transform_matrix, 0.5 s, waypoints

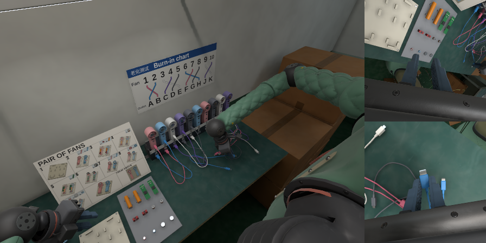R 480 -143 82, -31 -34 -89, -75 67 0, 15. L 486 513 255, 14 -48 -87, 24 -83 50, 24. Base. Camera 122 372 842, 64 -40 -66, -57 -82 -5
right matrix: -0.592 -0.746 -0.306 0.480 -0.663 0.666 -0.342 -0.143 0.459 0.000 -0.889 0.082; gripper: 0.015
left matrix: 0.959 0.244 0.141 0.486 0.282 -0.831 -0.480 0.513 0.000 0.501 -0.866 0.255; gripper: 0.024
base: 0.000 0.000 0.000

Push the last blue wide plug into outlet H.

right matrix: -0.090 -0.995 -0.046 0.494 -0.880 0.101 -0.465 -0.182 0.467 -0.002 -0.884 0.170; gripper: 0.000
left matrix: 0.959 0.244 0.142 0.486 0.282 -0.830 -0.481 0.514 0.001 0.501 -0.865 0.255
